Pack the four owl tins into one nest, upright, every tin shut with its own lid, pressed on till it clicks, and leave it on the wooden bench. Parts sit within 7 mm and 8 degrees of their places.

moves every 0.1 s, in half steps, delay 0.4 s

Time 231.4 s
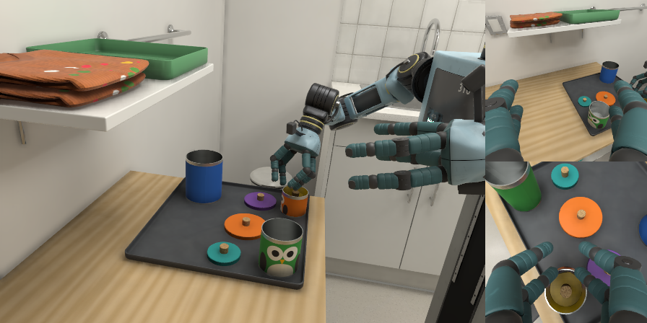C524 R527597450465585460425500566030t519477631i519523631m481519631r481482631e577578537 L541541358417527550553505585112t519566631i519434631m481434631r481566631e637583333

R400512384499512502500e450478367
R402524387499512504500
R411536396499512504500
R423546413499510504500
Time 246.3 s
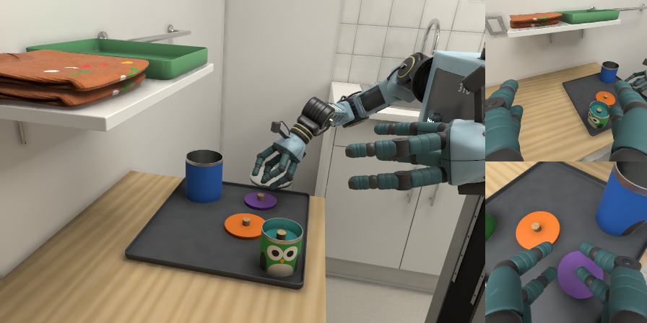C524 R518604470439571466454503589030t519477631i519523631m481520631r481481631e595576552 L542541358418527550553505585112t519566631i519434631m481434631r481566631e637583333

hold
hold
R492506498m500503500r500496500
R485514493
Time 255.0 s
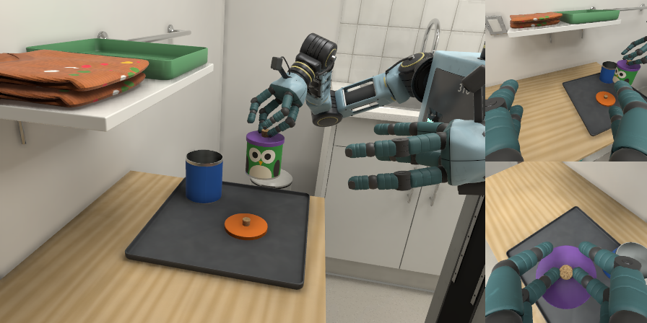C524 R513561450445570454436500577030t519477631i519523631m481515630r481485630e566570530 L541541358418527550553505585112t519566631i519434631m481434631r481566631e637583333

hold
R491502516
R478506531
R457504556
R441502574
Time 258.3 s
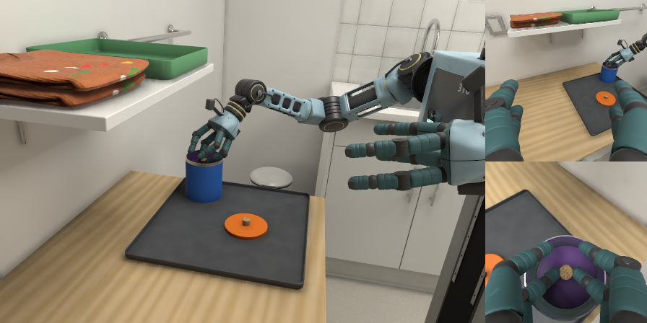C524 R476593476445570455437500578030t519477631i519523631m481515630r481485630e572576533 L541541358418527550553505585112t519566631i519434631m481434631r481566631e637583333

Rm500502501r500503501
Rm500499502r500505502
Rm500496502r500506502
Rm500494502r500503500
R502500501m500493501r500500499
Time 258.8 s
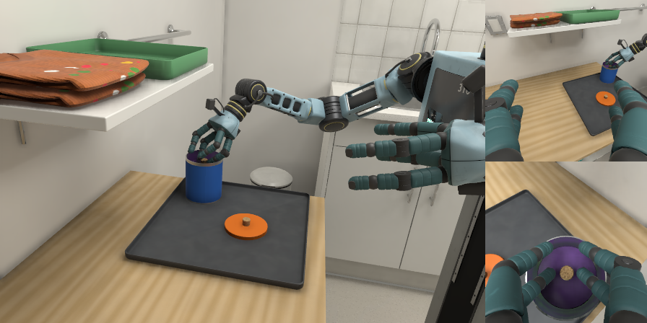C524 R476593476445570455437500578030t519477631i519523631m481522629r481478629e572576533 L542541358418527550553505585112t519566631i519434631m481434631r481566631e637583333

Rm500498500r500498499
Rm500501499
Rm500505498r500498500
Rm500504498
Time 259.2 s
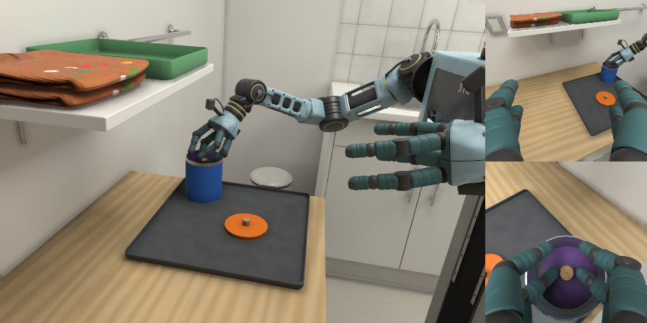C524 R476593476445570455437500578030t519477631i519523631m481519631r481483631e572576533 L541541358418527550553505585112t519566631i519434631m481434631r481566631e637583333

R502496501m500502500r500499501
R502480501m500500501
R504462501m500499502
R511444493
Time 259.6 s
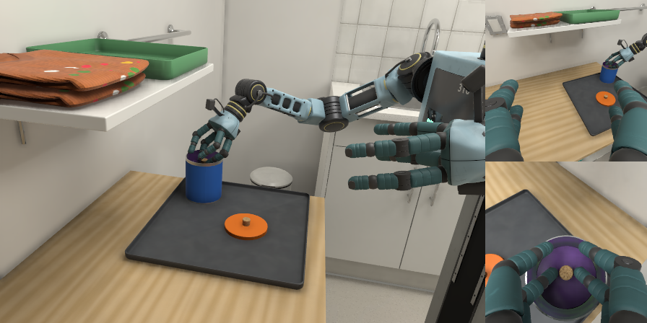C524 R476593476445570455437500578030t519477631i519523631m481520630r481481630e572576533 L541541358418527550553505585112t519566631i519434631m481434631r481566631e637583333

R521438481
R544446455
R564460432499500502500
R582486413
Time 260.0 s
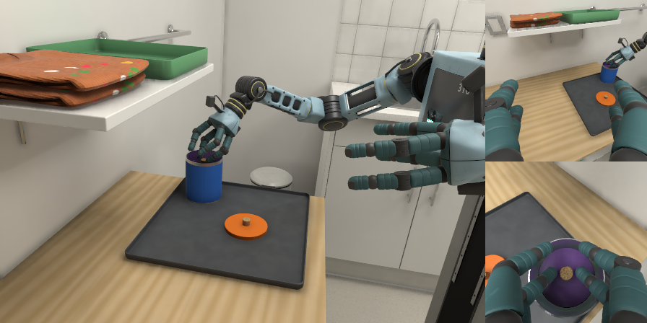C524 R476589476445570455437500578030t519477631i519523631m481520631r481480631e571574534 L541541358418527550553505585112t519566631i519434631m481434631r481566631e637583333

R590508403
R592532401497500503500e522544478
R589552405
R583570411
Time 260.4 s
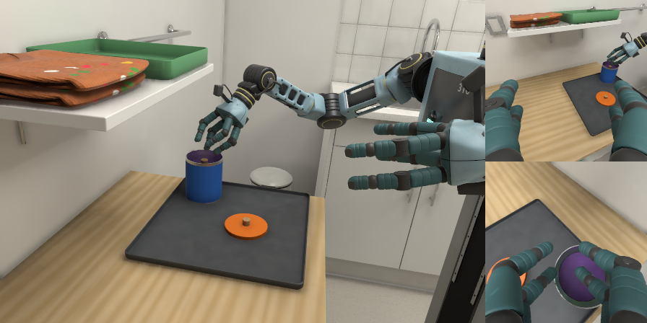C524 R484582468444570455437500578030t519477631i519523631m481519631r481480631e571574534 L541541358418527550553505585112t519566631i519434631m481434631r481566631e637583333

R576582419497500501500
R565586433497502501500
R553582445
R540570460497500501500
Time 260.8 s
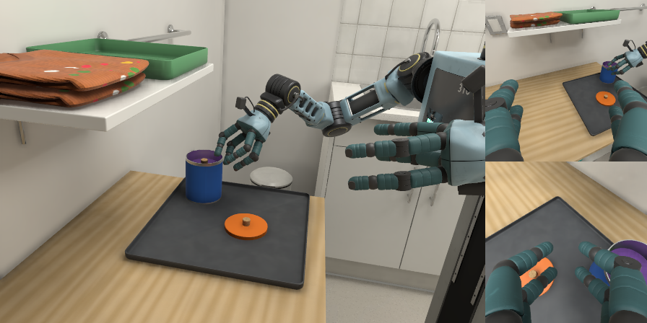C524 R497589453443569455438499578030t519477631i519523631m481519631r481480631e575581531 L541541358418527550553505585112t519566631i519434631m481434631r481566631e637583333

R527554473
R517534486
hold
hold
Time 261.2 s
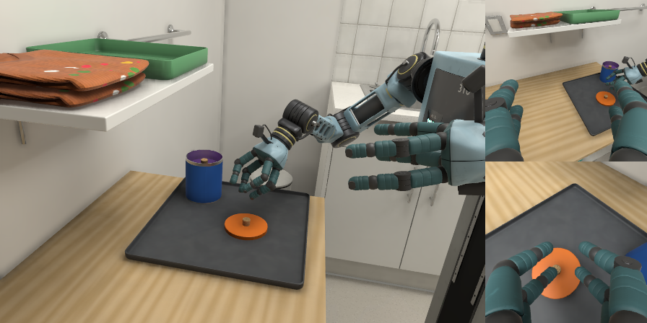C524 R506602443442568455438500579030t519477631i519523631m481519631r481480631e580588527 L542541358418527550553505585112t519566631i519434631m481434631r481566631e637583333

hold
hold
R493506496m500504500r500497500
R487514489
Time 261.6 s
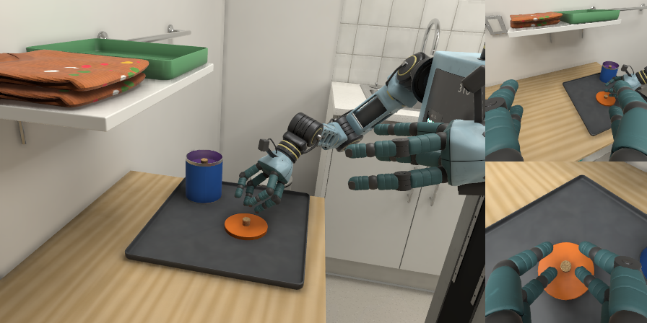C524 R508606441442568454438500578030t519477631i519523631m481519631r481480631e582589527 L541541358418527550553505585112t519566631i519434631m481434631r481566631e637583333

R483528486
R487540488
R492540493
R499534497
R500522500
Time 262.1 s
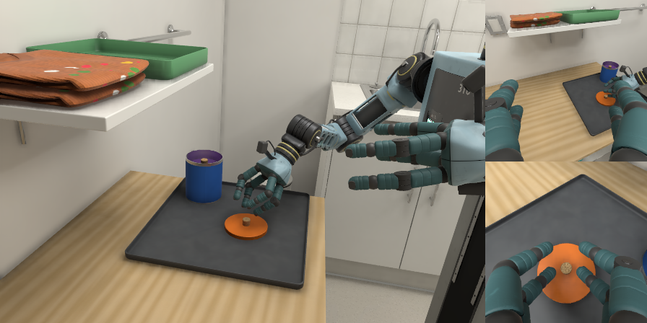C524 R506608440443568454438500578030t519477631i519523631m481522631r481478631e582589525 L541541358417527550553505585112t519566631i519434631m481434631r481566631e637583333

hold
hold
hold
hold
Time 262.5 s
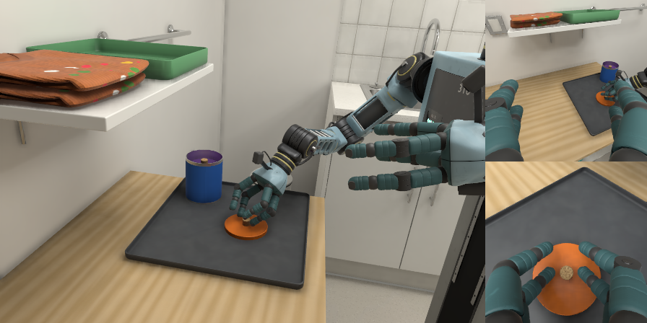C524 R505614439443568454438500578030t519477631i519523631m481523631r481477631e582590524 L541541358418527550553505585112t519566631i519434631m481434631r481566631e637583333

Rm500492500r500508501
Rm500486496r500514496
Rm500486496r500514496
Rm500486495r500514495
Rm500487495r500513495
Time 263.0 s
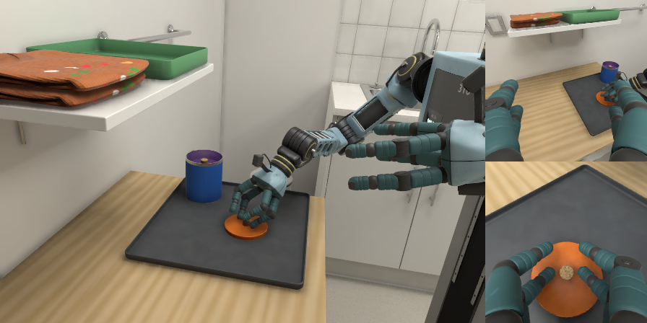C524 R505614439442568454438500578030t519477631i519523631m481522631r481478631e583591524 L541541358418527550553505585112t519566631i519434631m481434631r481566631e637583333

hold
Rm500487495
hold
hold
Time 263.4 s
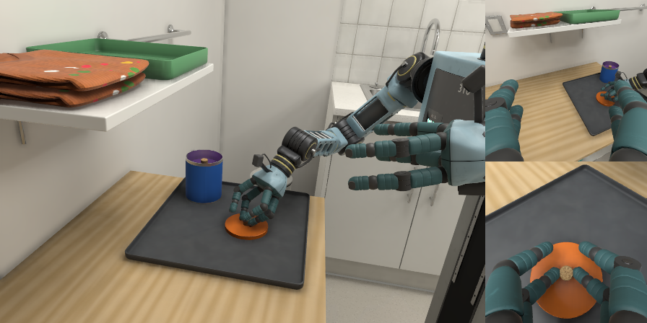C524 R505614439442568454438500578030t519477631i519523631m481515630r481485630e583591524 L541541358418527550553505585112t519566631i519434631m481434631r481566631e637583333

R501476503
R501450504500504500500e491496495
R499412510499510502500
R499384516500518500500
R494368534500524500500
R487364553500530500500
R480376577500532500500e467470506
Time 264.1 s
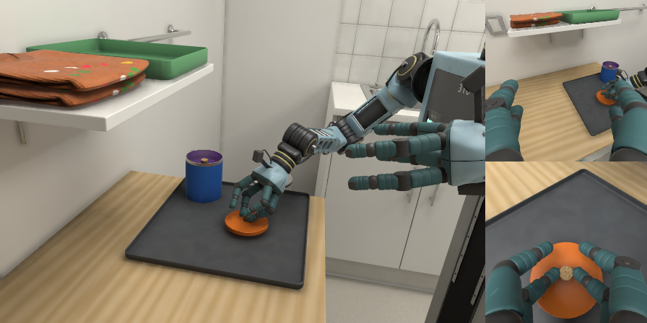C524 R505609439442568455439500579030t519477631i519523631m481515630r481485630e581590524 L541541358418527550553505585112t519566631i519434631m481434631r481566631e637583333

R472394600500534500500
R468426614500532500500
R469456616500528500500
R474482597500520500500
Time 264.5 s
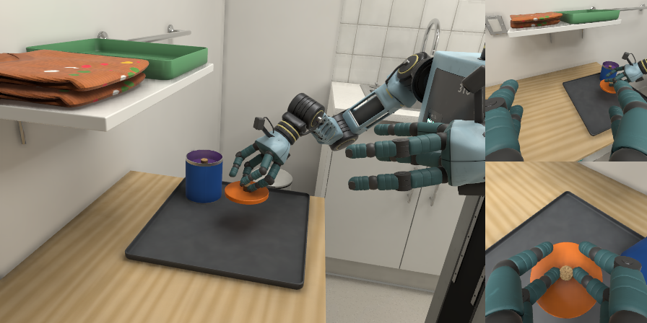C524 R504591444437568462449500586030t519477631i519523631m481515630r481485630e577587523 L541541358418527550553505585112t519566631i519434631m481434631r481566631e637583333

R480496576500514500500
R489502547
hold
hold
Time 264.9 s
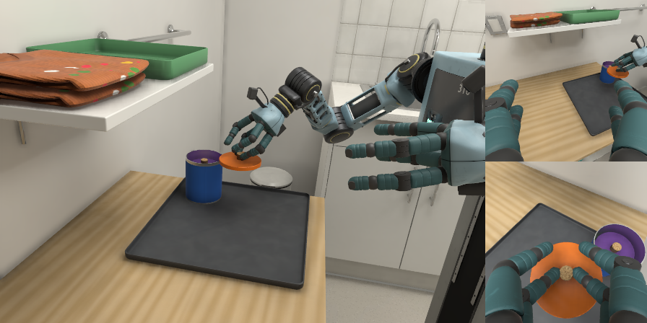C524 R498580462431568473464500593030t519477631i519523631m481515630r481485630e575582529 L541541358418527550553505585112t519566631i519434631m481434631r481566631e637583333

hold
hold
R484496510
R463494518e488494492
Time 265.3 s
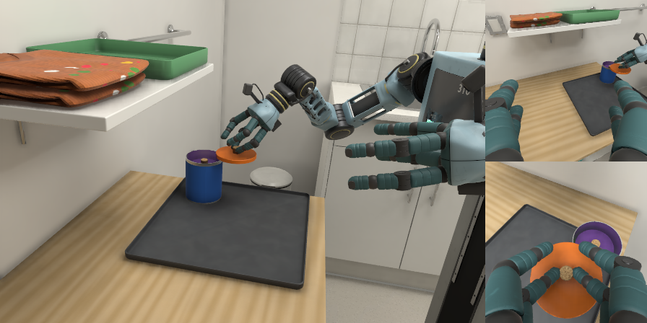C524 R496580468431568475467501594030t519477631i519523631m481515630r481485630e577581532 L541541358418527550553505585112t519566631i519434631m481434631r481566631e637583333

R436498530e482490490
R416504540e478486489
R408512544
R413520542
R435526532
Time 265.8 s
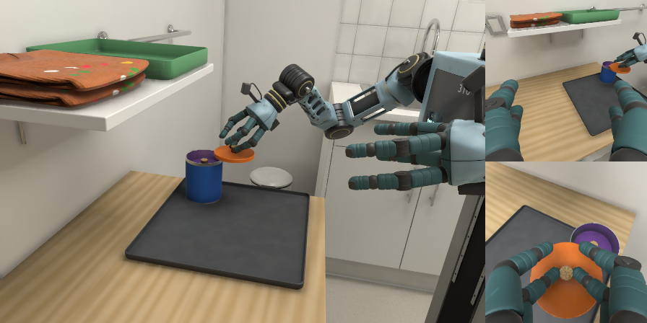C524 R493580470431568476467500594030t519477631i519523631m481515630r481485630e575581532 L542541358417527550553505585112t519566631i519434631m481434631r481566631e637583333

R459530523
R481530513
R494528506
hold
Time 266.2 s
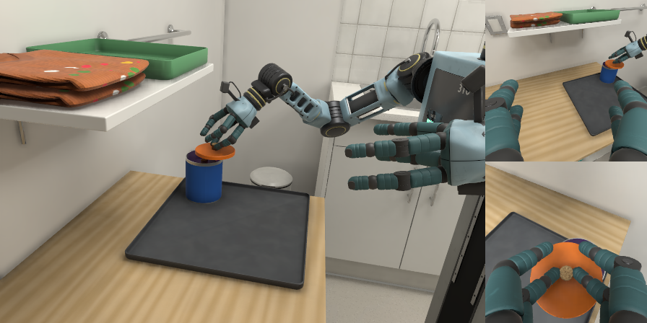C524 R479582475431568476467501594030t519477631i519523631m481515630r481485630e572578530 L541541358417527550553505585112t519566631i519434631m481434631r481566631e637583333

R501510503
hold
R501504503
hold
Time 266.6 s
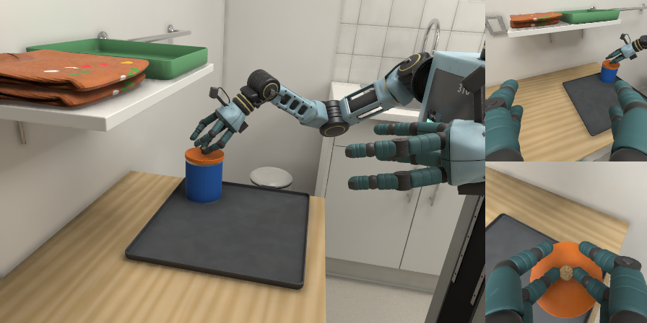C524 R476586477431568476467500594030t519477631i519523631m481515630r481485630e573579530 L542541358418527550553505585112t519566631i519434631m481434631r481566631e637583333

hold
R499510502
R499516502
R499520502
R499524502
R497526501
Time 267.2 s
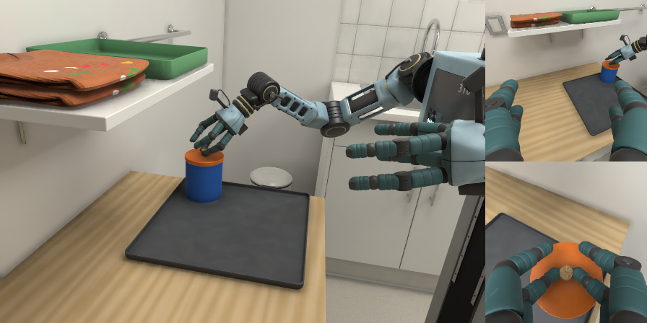C524 R475587477430568476467500594030t519477631i519523631m481515630r481485630e573579530 L542541358417527550553505585112t519566631i519434631m481434631r481566631e637583333

R497528501
hold
R497526501501500498500
hold
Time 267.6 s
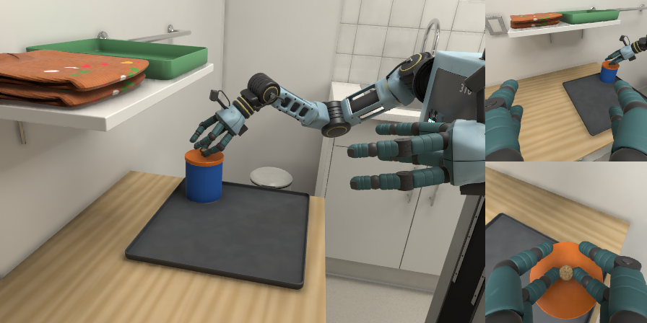C524 R475587477430567476467500594030t519477631i519523631m481515630r481485630e573579530 L542541357417527550553505585112t519566631i519434631m481434631r481566631e637583333

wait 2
R499510502
R501496503
R501480503
R504468499
R510458480499498502500e487492488
